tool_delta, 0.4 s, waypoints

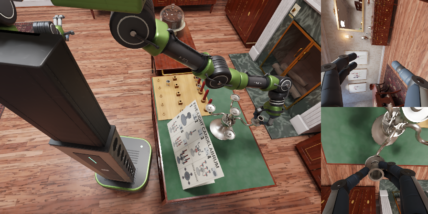R 572 797 427, -3 100 1, -25 -2 97, 23, tips 0 -20 144, 12 17 146, -12 22 147. L -559 585 926, -12 18 98, 2 98 -18, 80, tips 0 49 146, 12 -48 147, -12 -48 147. Base. Camera 1817, 2 85 53, 100 -2 0

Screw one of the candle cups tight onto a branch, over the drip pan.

R499500499500500403501t500499500i500499500m500500500 L500500500500500500501t500500500i500500500m500500500 B500500500
